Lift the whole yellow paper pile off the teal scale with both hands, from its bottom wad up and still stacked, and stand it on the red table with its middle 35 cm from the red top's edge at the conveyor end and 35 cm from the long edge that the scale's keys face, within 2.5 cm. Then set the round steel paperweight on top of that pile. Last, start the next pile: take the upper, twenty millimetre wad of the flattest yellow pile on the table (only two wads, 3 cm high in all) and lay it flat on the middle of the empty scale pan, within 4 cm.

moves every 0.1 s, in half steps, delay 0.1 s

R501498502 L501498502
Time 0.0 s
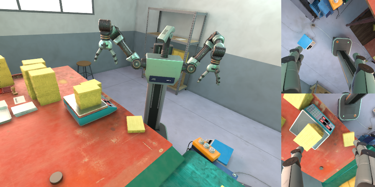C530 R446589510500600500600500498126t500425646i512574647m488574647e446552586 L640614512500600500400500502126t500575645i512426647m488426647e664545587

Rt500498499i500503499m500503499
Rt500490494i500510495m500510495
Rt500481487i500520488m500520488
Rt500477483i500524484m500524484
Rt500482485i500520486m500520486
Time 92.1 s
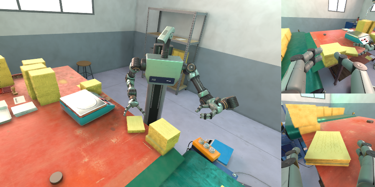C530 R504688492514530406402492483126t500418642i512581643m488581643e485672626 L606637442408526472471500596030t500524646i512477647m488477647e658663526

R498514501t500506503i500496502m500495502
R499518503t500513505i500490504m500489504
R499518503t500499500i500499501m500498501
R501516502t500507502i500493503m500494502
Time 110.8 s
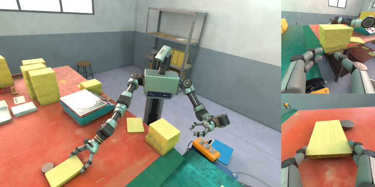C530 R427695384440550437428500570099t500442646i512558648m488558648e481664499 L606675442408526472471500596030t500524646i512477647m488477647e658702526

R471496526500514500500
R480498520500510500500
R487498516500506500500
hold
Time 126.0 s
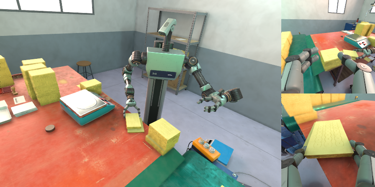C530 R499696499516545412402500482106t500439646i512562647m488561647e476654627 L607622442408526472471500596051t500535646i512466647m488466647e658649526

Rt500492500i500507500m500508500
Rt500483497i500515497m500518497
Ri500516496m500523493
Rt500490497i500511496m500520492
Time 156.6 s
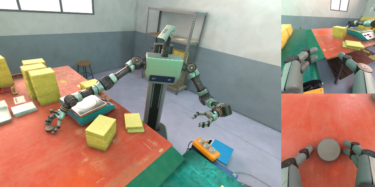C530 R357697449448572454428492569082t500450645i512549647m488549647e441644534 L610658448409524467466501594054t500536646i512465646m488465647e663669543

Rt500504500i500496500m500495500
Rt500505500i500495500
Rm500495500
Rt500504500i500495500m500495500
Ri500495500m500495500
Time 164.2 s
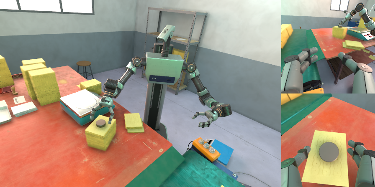C530 R452656433483572433402492517107t500440646i512563647m488564647e457663535 L610658448409524467466501594054t500536646i512465646m488465647e663669543

R499490503t500479490i500519490
Rm500511494
hold
Rt500497498
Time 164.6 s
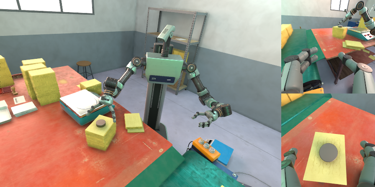C530 R451654433483572433402492517126t500411637i512588638m488590636e456662534 L610658448409524467466501594054t500536646i512465646m488465647e663669543

Rt500500499
hold
hold
R498500501
hold
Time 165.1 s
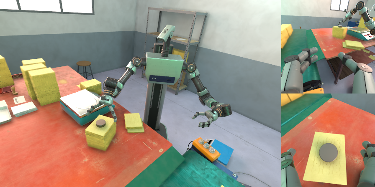C530 R451654433483572433402492517126t500410635i512590636m488590637e456662534 L610658448409524467466501594054t500536646i512465646m488465647e663669543

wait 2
R499496503 L501496502
R501488502e505492497 L501488502e498492497
R501478502e505482497 L499480503e498482497
R499470503e503472498 L499470503e496472498
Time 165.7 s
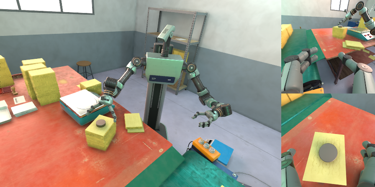C530 R451653433483572433402492517126t500410635i512590636m488590637e456661533 L610657448409524467466501594054t500536646i512465646m488465647e663668543

R499462503e503464498 L499462503e498464497
R499452503e504458495 L499452503e497458495
R499446503e503454491 L501446502e500456493
R499450503e503458493 L501450502e498458494
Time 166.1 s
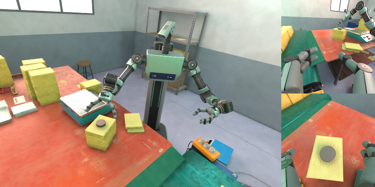C530 R451645433483572433402492517126t500410635i512590636m488590637e456654533 L610649448409524467466501594054t500536646i512465646m488465647e663661542

R501456502e504460495 L499456503e498460497
R501460502e504462499 L499460503e496460498
R499460503e504462499 L499460503e496460498
R499458503e503460498 L499458503e498460497
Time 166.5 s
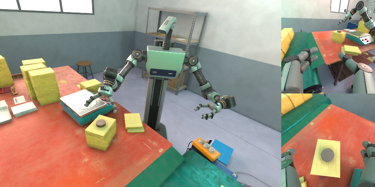C530 R451636433483572433402492517126t500410635i512590636m488590637e456645533 L610639448409524467466501594054t500536646i512465646m488465647e663652542

R499458503e503460498 L499458503e498460497
R499458503e505460497 L501458502e498460497
R499456503e505460497 L501458502e498458497
R501458502e503460498 L501458502e498460497
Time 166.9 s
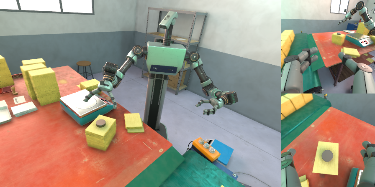C530 R451627433483572433402492517126t500410635i512590636m488590637e456636533 L610631448409524467466501594054t500536646i512465646m488465647e663643542

R501462502e504462499 L499460503e496462498
R499460503e503460498 L499458503e496460498
R499454503e502458496 L499456503e498458497
R501456504e503460498 L499458503e498460497
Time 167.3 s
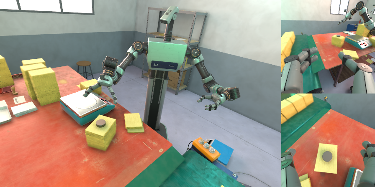C530 R451618433483572433402492517126t500410635i512590636m488590637e456627533 L610622448409524467466501594054t500536646i512465646m488465647e663634542

R501456504e505460497 L499456503e498458497
R499458503e503460498 L501458502e498458497
R499458503e505460497 L501458502e498458497
R499458503e505460497 L499458503e498458497
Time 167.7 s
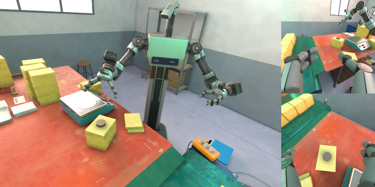C530 R451609433483572433402492517126t500410635i512590636m488590637e456618533 L610613448409524467466501594054t500536646i512465646m488465647e663626542

R499458503e505460497 L501458504e498460497
R499456503e505460497 L501458504e498460497
R499458503e505460497 L499458503e497460495
R501462502e505462497 L499460503e495460496
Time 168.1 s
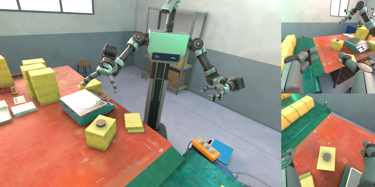C530 R451600433483572433402492517126t500410635i512590636m488590637e456609533 L610604448409524467466501594054t500536646i512465646m488465647e663617542

R501466502e506464501 L501466502e494462499
R499476503e504470502 L501476502e494468499
R499486503e503484501 L499486503e494482499
hold
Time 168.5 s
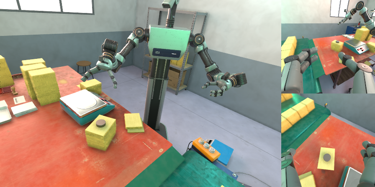C530 R451594433483572433402492517126t500410635i512590636m488590637e456602533 L610597448409524467466501594054t500536646i512465646m488465647e663609543

hold
L501496502
hold
hold
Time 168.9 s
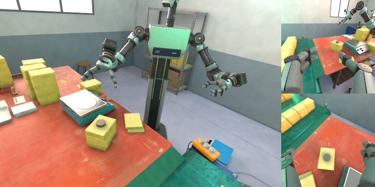C530 R451594432483572433402492517126t500410635i512590636m488590637e456601534 L610597447409524467466501594054t500536646i512465646m488465647e663608543

R504504509503500501500
R510514515504498499500
R520530523509496499500
R527546530513496498500
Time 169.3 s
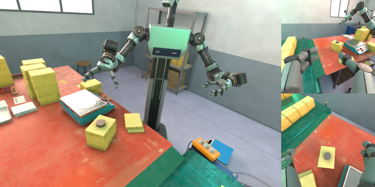C530 R453596434483574435402492516126t500410635i512590636m488590637e457602534 L610597448409524467466501594054t500536646i512465646m488465647e663608543

R537560538518494498500
R543572544522492497500
R545576547522492497500
R546580549524492496500
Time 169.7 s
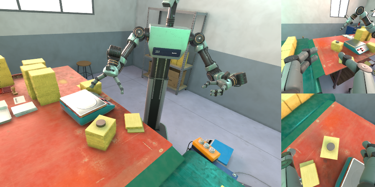C530 R461610442487582445401492510126t500410635i512590636m488590637e460608538 L610597448409524467466501594054t500536646i512465646m488465647e663608543

R547582550524492496500
R547582550524492496500
R547582550524492496500
R549582549524492496500
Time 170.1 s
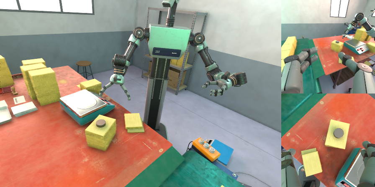C530 R471628453492591459400493503126t500410635i512590636m488590637e469615544 L610597448409524467466501594054t500536646i512465646m488465647e663608543

R549584549524492496500
R549584549524492496500
R546580549524492496500
R547582550524492496500
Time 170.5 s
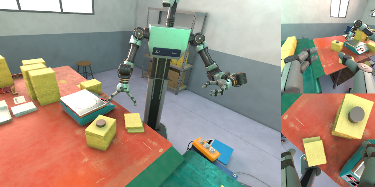C530 R482647463497597475400495496126t500410635i512590636m488590637e480622550 L610597448409524467466501594054t500536646i512465646m488465647e663608543

R547582550524492496500
R545580547524492496500
R545580547528492499500
R543572544526492500500
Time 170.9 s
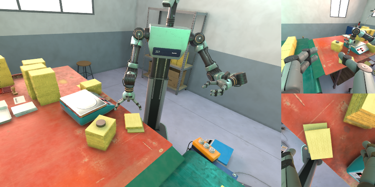C530 R492665474500600494401499489126t500410635i512590636m488590637e491626555 L610597448409524467466501594054t500536646i512465646m488465647e663608543

R537560538524494501500
R531552533521496503500
R520534523516498502500
R513520516510498501500
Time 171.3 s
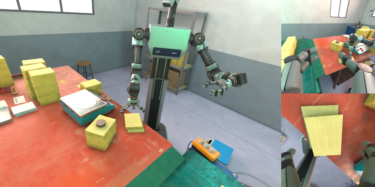C530 R499678482499599511401500485126t500410635i512590636m488590637e501626555 L610597448409524467466501594054t500536646i512465646m488465647e663608543

R504508507
hold
hold
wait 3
R497498502
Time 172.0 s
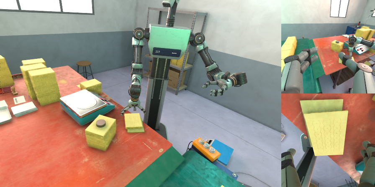C530 R500680483498599514401500485126t500410635i512590636m488590637e502626555 L610597448409524467466501594054t500536646i512465646m488465647e663608543

hold
R498498501
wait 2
R501506502t500502502i500497503m500495504
R501516502i500496503m500494504
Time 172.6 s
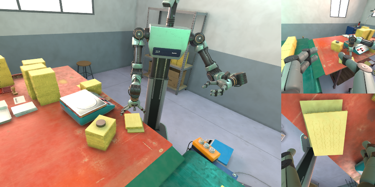C530 R500680483498599514401500485126t500410635i512590636m488590637e502626554 L610597448409524467466501594054t500536646i512465646m488465647e663608543

R502530503t500503503i500495504
R504542502500498500500t500501501i500499501m500498501
R506544501t500505503i500495503m500494503
R503542501t500503502i500498501m500499501
